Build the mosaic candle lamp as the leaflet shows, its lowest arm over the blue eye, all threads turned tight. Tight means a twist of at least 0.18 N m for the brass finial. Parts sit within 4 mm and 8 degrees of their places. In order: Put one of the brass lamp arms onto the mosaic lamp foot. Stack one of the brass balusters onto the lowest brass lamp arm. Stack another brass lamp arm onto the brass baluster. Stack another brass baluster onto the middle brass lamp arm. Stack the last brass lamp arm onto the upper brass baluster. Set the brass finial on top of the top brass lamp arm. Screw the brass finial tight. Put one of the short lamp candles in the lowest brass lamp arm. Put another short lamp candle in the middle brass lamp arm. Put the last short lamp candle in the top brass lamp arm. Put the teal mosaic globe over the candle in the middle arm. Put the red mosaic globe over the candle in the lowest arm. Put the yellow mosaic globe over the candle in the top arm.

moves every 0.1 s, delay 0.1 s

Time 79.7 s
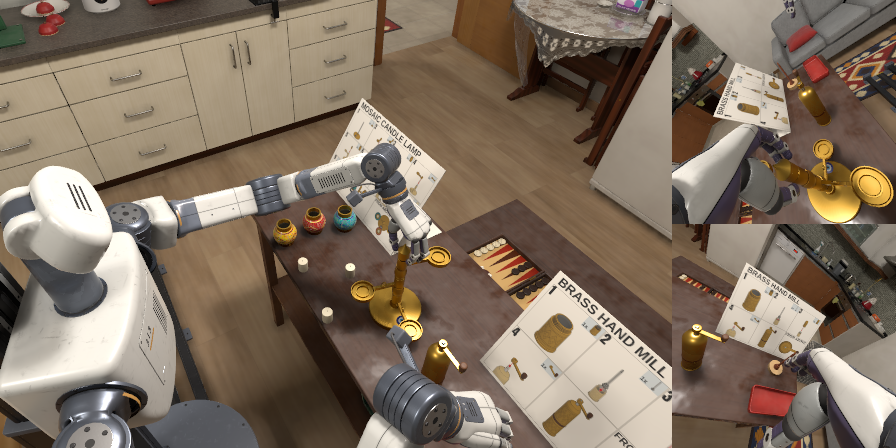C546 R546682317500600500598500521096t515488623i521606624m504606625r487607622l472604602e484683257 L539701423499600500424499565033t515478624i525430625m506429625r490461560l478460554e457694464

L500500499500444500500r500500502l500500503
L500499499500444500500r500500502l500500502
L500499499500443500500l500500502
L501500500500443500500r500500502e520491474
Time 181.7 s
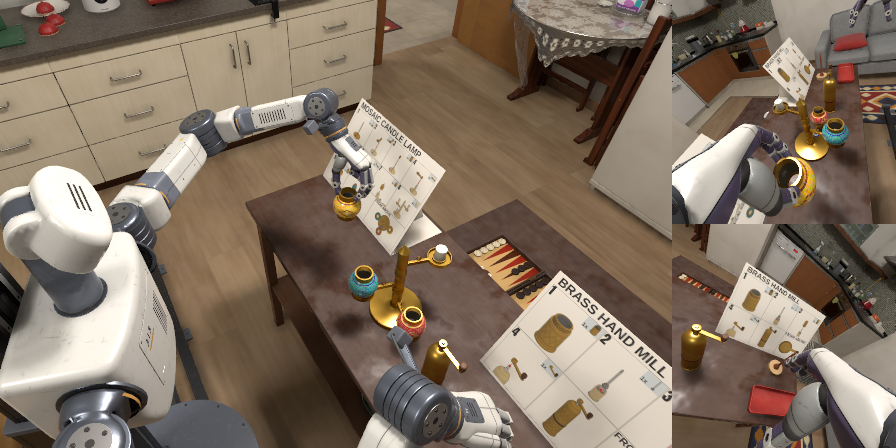C546 R547682317500600500598500521096t515488623i521606624m504606625r487607622l472604602e483683257 L513687458488595471407499536035t515480624i523430626m506429625r490458556l478458551e423668493

L549486473500489500500
L549488473500487500500
L550491471500484500500
L550493471501482499500
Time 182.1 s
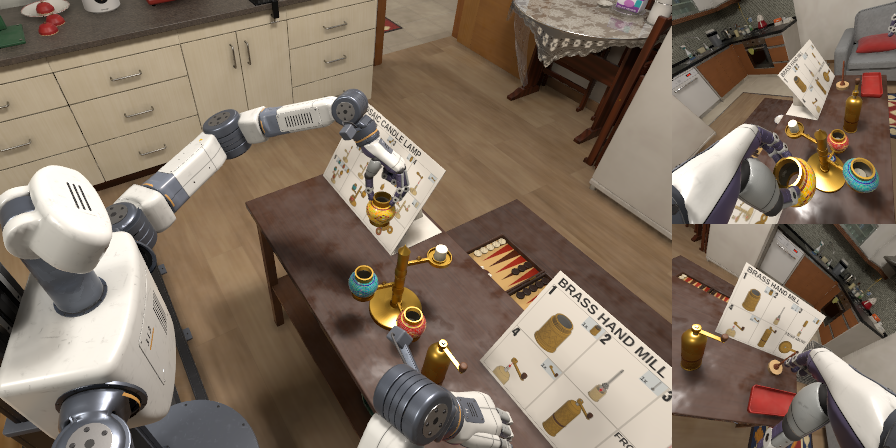C546 R547682317500600500598500521096t515488623i521606624m504606625r487607622l472604602e483682257 L533682447492595469402498520035t515480624i523430626m506429625r490458556l478458551e439663483

L548495471501481500500
L545496472501480500500e531484467
L541498474500480500500t501476494m500511497r500499500
L535500478501481499500
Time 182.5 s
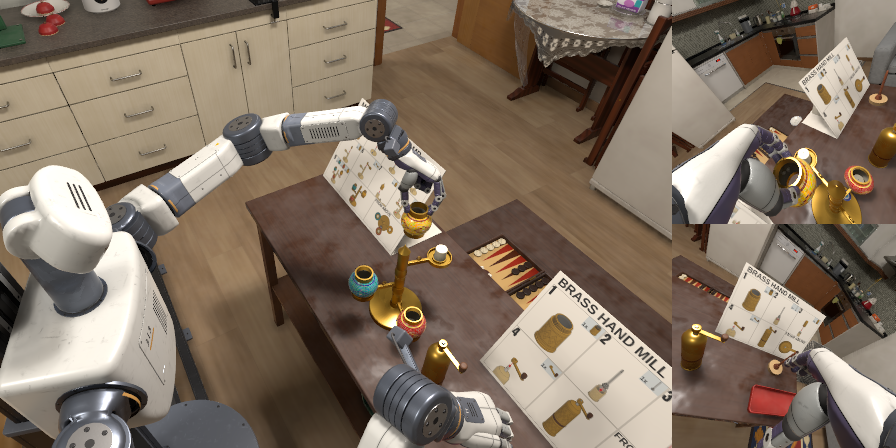C546 R547682317500600500598500521096t515488623i521606624m504606625r487607622l472604602e483683257 L549680437498595469400498498035t515480624i523430626m506429625r490458556l478458551e450659473

L528505483501485499500
L518510488500490499500
L510511494500494500500
hold
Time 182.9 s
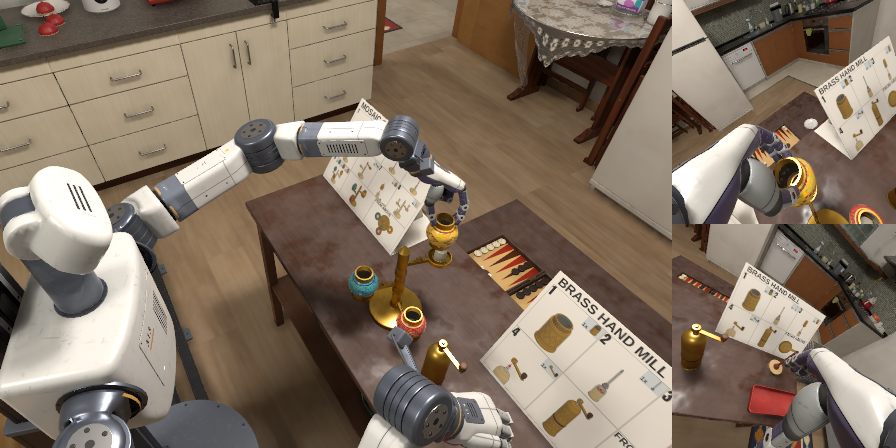C546 R547682316500600500598500521096t515488623i521606624m504606625r487607622l472604602e483683257 L562682429506595469403498477035t514479624i523430626m506429626r490457556l478458551e458656462

hold
hold
hold
L500503500503500499500
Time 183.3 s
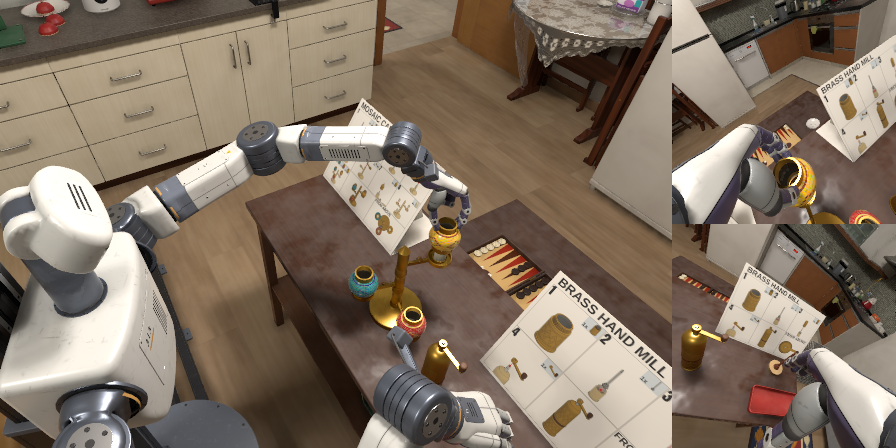C546 R547682317500600500598500521096t515488623i521606624m504606625r487607622l472604602e483683257 L562683429506595470403498475035t514479624i523430626m506429626r490457556l478458551e458656462

L500506500505500499500
L500512499504500499500
L500515500502500500500
L500518500501500500500
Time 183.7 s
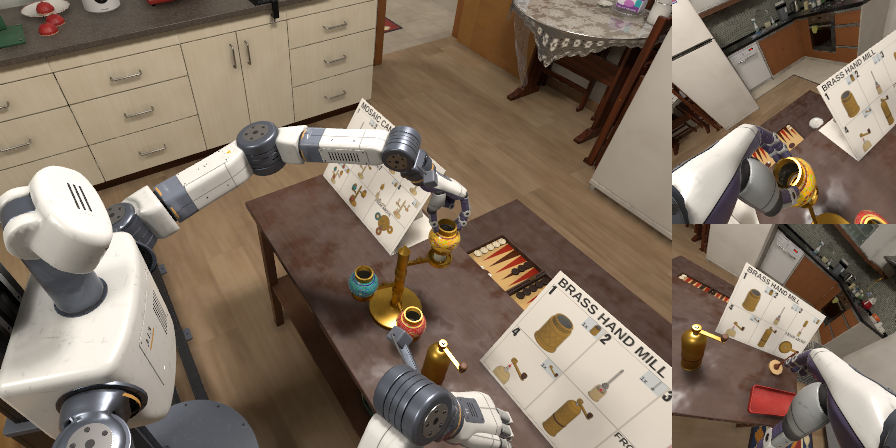C546 R547682317500600500598500521096t515488623i521606624m504606625r487607622l472604602e483683257 L562686429507596474403501475035t514479624i523430626m506429626r490457556l478458551e458657463

L500516501
L499514500
L500510500e498501502
L500507500
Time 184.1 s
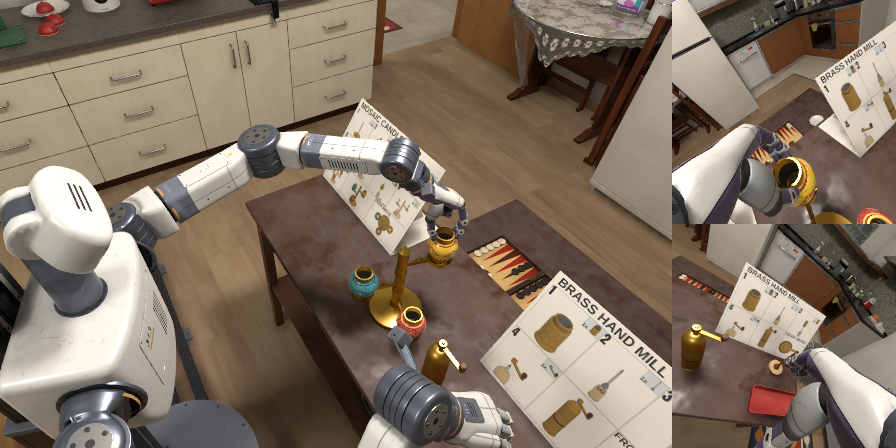C546 R547682317500600500598500521096t515488623i521606624m504606625r487607622l472604602e483683257 L562692429507597475403501475035t514479624i523430626m506429626r490457556l478458551e458660464

L500506500
hold
hold
L500502499t502482496i499510498m500509497
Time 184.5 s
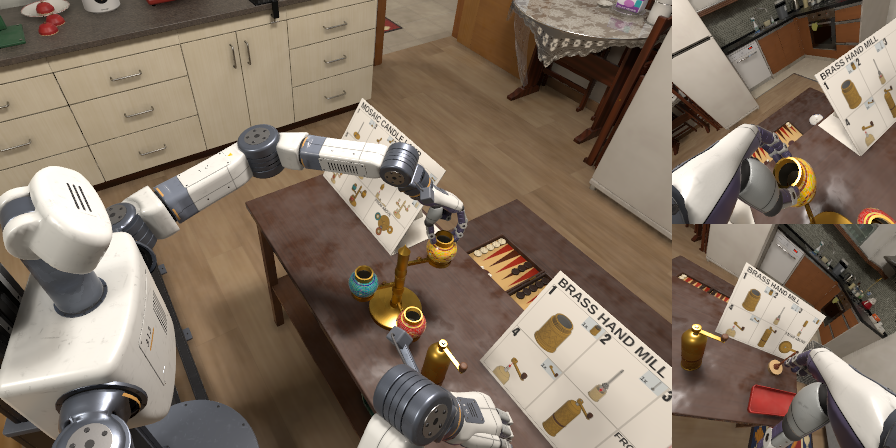C546 R546682317500600500598500521096t515488623i521606624m504606625r487607622l472604602e483683257 L562695429507597475403501475035t514479624i523430626m506429625r490457556l478458551e458660464

Lt501494499i500503499m500503499
Lt500501500i500499500m500499500
Lt500503500i500497500m500497500
Lt500505500i500495500m500495500
Lt500511500i500487500m500489500r500501502l501502502
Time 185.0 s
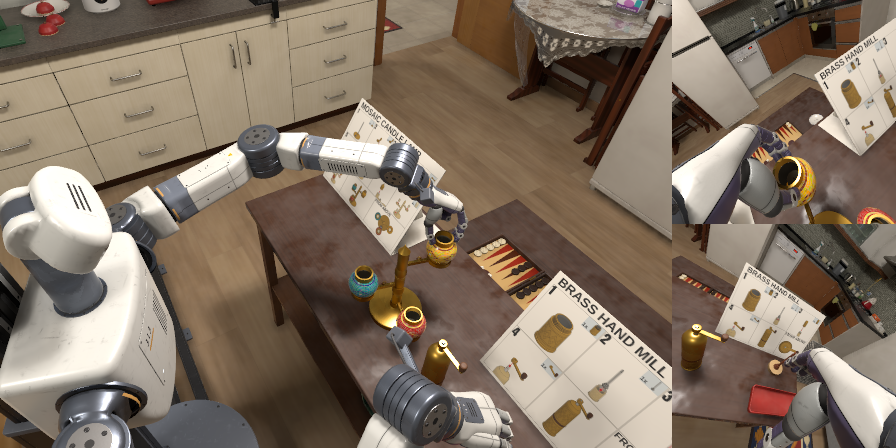C546 R547682317500600500598500521096t515488623i521606624m504606625r487607622l472604602e483683257 L562695429507597475403501475040t514482624i524427626m506426626r490457556l478458551e458660464

Lt501508500i500490500m500491500r500502506l501503503
Lt501504500m500495500r500501505l500502505
Li500499500r500501503
Lt500499500r500500502l500500503
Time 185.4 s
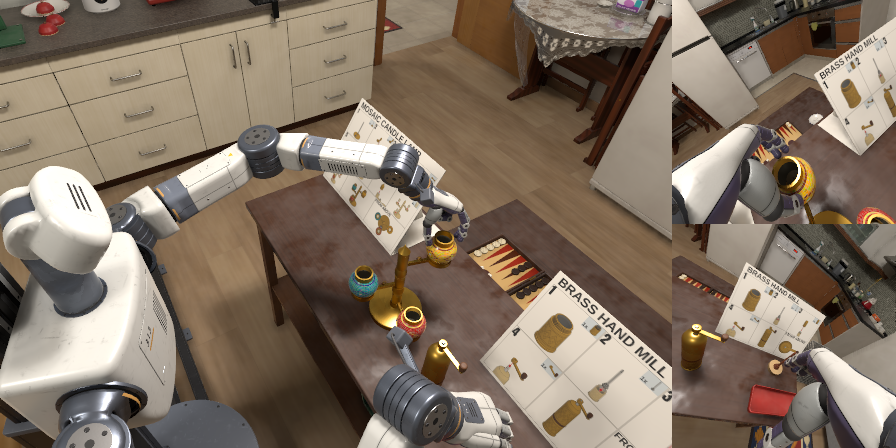C546 R547682317500600500598500521096t515488623i521606624m504606625r487607622l472604602e483683257 L562695429507597475403501475058t515490624i524417626m506417626r490459562l478461556e458660464

Li500501500r500500502
Lr500500502l501500502
L500498501r500500502
L500491501r500500502l500500502
L500483502t500506500i500494500m500494500
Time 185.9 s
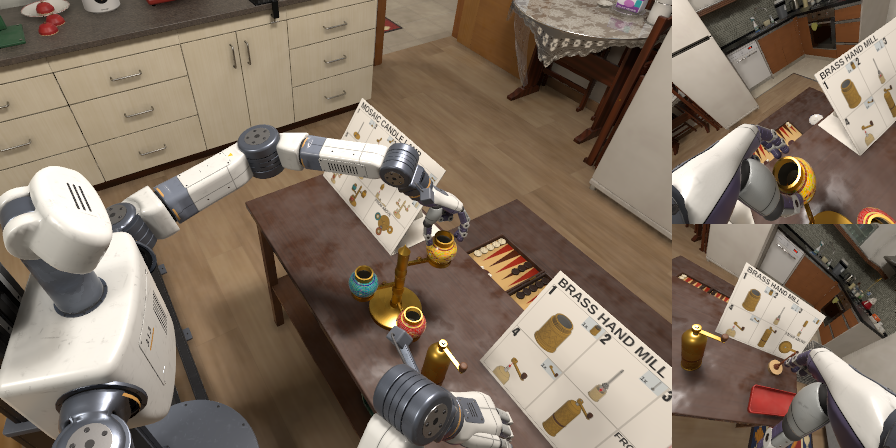C546 R547682317500600500598500521096t515488623i521606624m504606625r487607622l472604602e483683257 L562694429507597475403501475057t515489624i524418626m506417626r490459565l479461559e458660464

L499475502t500507500i500493500m500493500r500501501l500500501
L499471502r500501501
L499465501
L500461500
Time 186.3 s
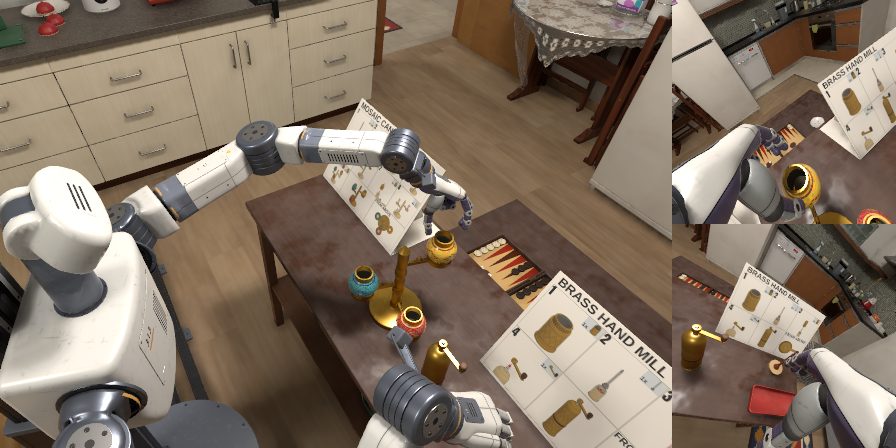C546 R547682317500600500598500521096t515488623i521606624m504606625r487607622l472604602e483683257 L562683430507597475403501475070t515496624i524411626m506410626r490460566l479461560e458655462

L500466500
L500474500
L500486500
L500494500
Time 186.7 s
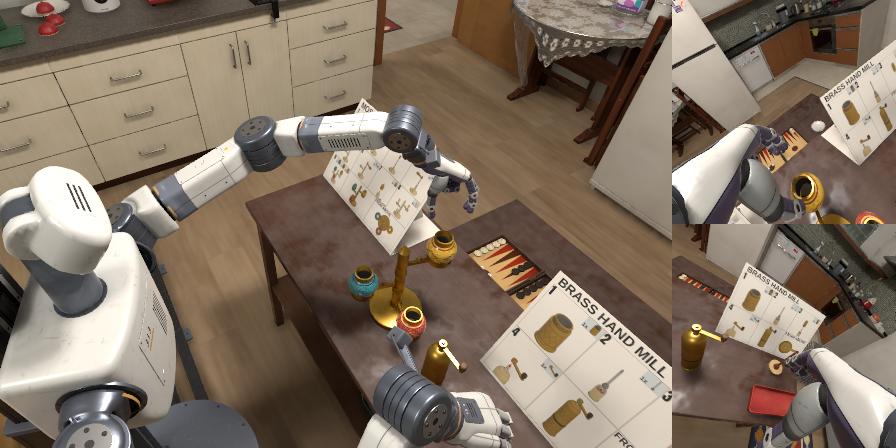C546 R547682316500600500598500521096t515488623i521606624m504606625r487607622l472604602e483683257 L562672429507597475403501475070t515496624i524411626m506410626r490460566l479461560e459651459

hold
hold
hold
hold
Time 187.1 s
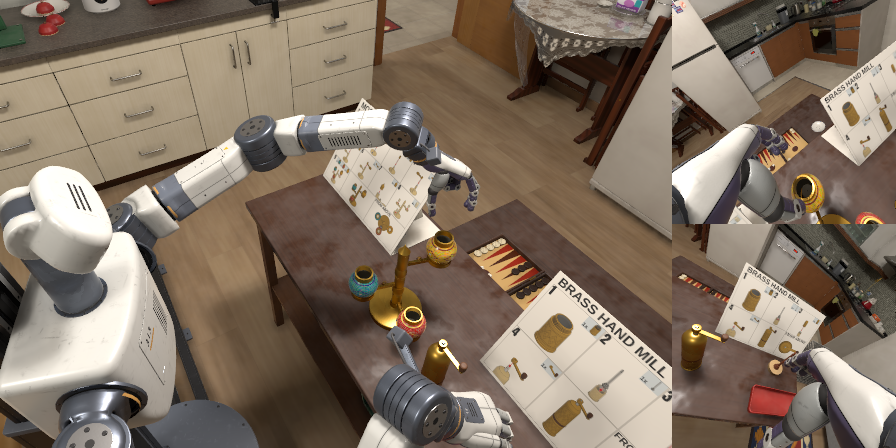C546 R547682317500600500598500521096t515488623i521606624m504606625r487607622l472604602e483683257 L562672429507597475403501475070t515496624i524411626m506410626r490460566l479461560e459651459

hold
hold
hold
hold
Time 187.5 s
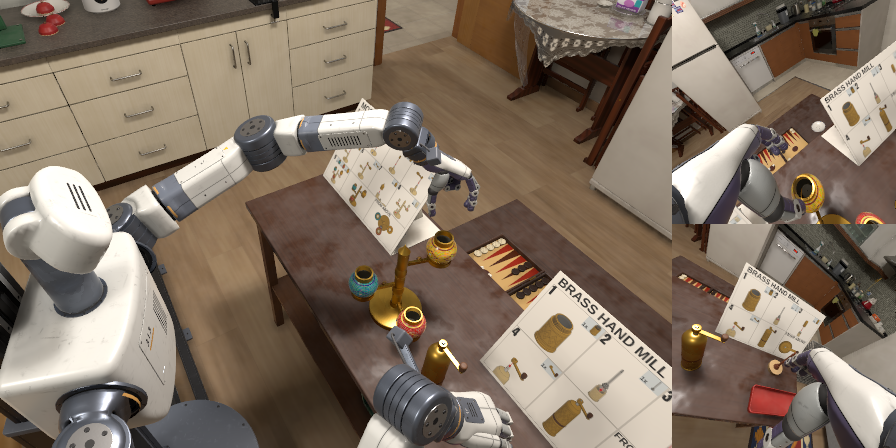C546 R547682317500600500598500521096t515488623i521606624m504606625r487607622l472604602e483683257 L562672429507597475403501475070t515496624i524411626m506410626r490460566l479461560e459651459

done
